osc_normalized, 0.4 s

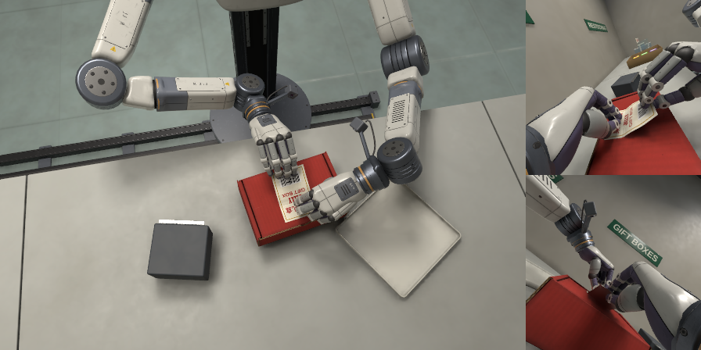R 571 -31 107, 87 13 -48, 45 16 88, 0, tips 16 42 124, 21 54 125, 5 52 126, -12 50 120, -28 50 109. L 646 -16 88, -4 -52 -85, -40 79 -46, 0, tips 16 -43 123, 24 -51 125, 7 -50 125, -10 -42 60, -22 -40 54. Base. Camera 873 -140 883, -36 6 -93, 18 98 -1

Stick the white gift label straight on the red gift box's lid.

[0.000, 0.000, 0.000, 0.000, 0.000, 0.000, 1.00, 0.000, 0.000, 0.000, 0.000, 0.000, 0.000, 0.000, 0.000, 0.000, 0.000, 0.000, 0.000, 0.000, 0.000, 0.000, 0.000, -0.006, -0.011, 0.007, 0.006, -0.001, 1.00, 0.004, -0.043, -0.021, -0.009, 0.024, -0.008, -0.005, 0.019, -0.013, 0.001, -0.010, -0.015, -0.007, -0.002, -0.014, 0.000, 0.000, 0.000]
